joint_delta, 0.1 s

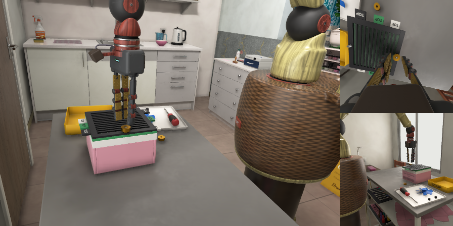R joints -22 25 31 82 0 41 163, 600 234 174, 0 0 -100, -63 78 0, 34. Torso joints 366. Camera 510 848 434, -4 -93 -37, -100 2 7

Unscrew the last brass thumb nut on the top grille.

R500509503496503493540500
